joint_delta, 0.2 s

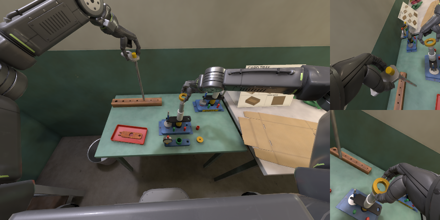R joints 108 50 -114 117 59 -50 88, 538 -123 304, 2 29 -96, 100 -1 2, 41, tips 13 10 105, 20 64 105, 4 64 105, -8 35 47, -18 35 42. L joints 107 32 -87 71 103 -69 -5, 624 112 470, -1 0 -100, -70 72 0, 35, tips 13 -14 105, 20 -61 105, 6 -61 105, -8 -36 47, -18 -35 43. Torso joints 782. Base. Head -3 50. Camera 133 -3 687, 64 -3 -77, -5 -100 0

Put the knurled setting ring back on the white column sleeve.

R469494497499458509526485t502522496i499490498m500490497r500500500l501499501 L501500501501501499501485t503461485i497519494m499517493r500501500l500500500 B500500500 E500500
